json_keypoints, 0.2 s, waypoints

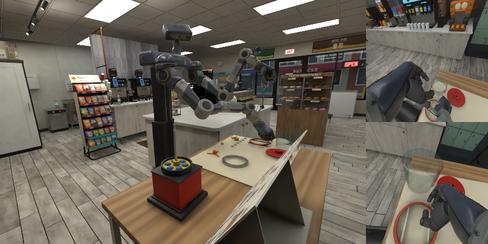R 626 69 950, 4 41 -91, 86 -48 -18, 12, tips 17 27 106, 17 66 107, 6 43 74, -10 40 66, -21 39 59. L 623 85 1302, 20 -38 -90, -87 -49 2, 16, tips 15 -25 124, 15 -68 125, 6 -43 75, -10 -40 66, -21 -39 59. Base. Camera 662 -1074 1314, -47 85 -22, 88 48 -4
{"right": {"points": [622.0, 19.9, 1059.3, 612.3, 76.5, 952.7, 640.1, 61.2, 946.9], "thumb": [17.0, 27.4, 106.1], "index": [17.4, 66.1, 107.5], "middle": [6.3, 43.4, 74.0], "ring": [-9.8, 40.2, 66.0], "little": [-21.3, 39.2, 59.5]}, "left": {"points": [599.1, 131.3, 1410.7, 606.9, 76.6, 1302.6, 638.2, 94.3, 1301.9], "thumb": [15.4, -24.9, 124.4], "index": [15.4, -68.5, 125.5], "middle": [6.4, -43.1, 74.5], "ring": [-9.6, -40.2, 65.7], "little": [-21.4, -39.3, 59.4]}, "base": [0.0, 0.0, 0.000]}

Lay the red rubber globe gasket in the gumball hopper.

{"right": {"points": [634.5, 22.9, 1016.5, 624.8, 79.0, 909.7, 652.4, 63.7, 903.9], "thumb": [16.9, 27.3, 106.2], "index": [16.9, 66.2, 107.5], "middle": [6.2, 43.4, 73.5], "ring": [-9.8, 40.5, 66.0], "little": [-21.0, 39.4, 59.3]}, "left": {"points": [599.2, 130.7, 1409.7, 607.0, 76.1, 1301.7, 638.2, 93.6, 1301.0], "index": [15.3, -68.5, 125.5], "middle": [6.3, -43.2, 74.7], "ring": [-9.6, -40.3, 65.3], "little": [-21.2, -39.5, 59.2]}, "base": [-0.1, -0.4, 0.000]}
